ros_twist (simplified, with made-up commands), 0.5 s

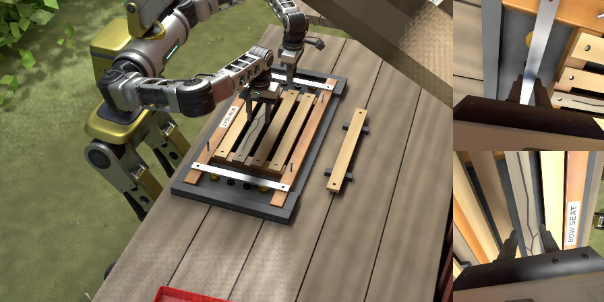R 397 -24 922, 0 -1 -100, -100 -6 0, 43. L 422 239 898, 0 0 -100, 0 -100 0, 23. Base. Camera 864 -1477 2130, -27 70 -66, 93 36 -1

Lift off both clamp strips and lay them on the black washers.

right_twist: {linear: {x: -0.004, y: 0.028, z: -0.045}, angular: {x: 0.01, y: 0.00, z: -0.09}}
right_gripper: {position: 0.043}
left_twist: {linear: {x: 0.000, y: 0.000, z: 0.000}, angular: {x: 0.00, y: 0.00, z: 0.00}}
left_gripper: {position: 0.000}
cmd_vel: {linear: {x: 0.000, y: 0.000}, angular: {z: 0.000}}
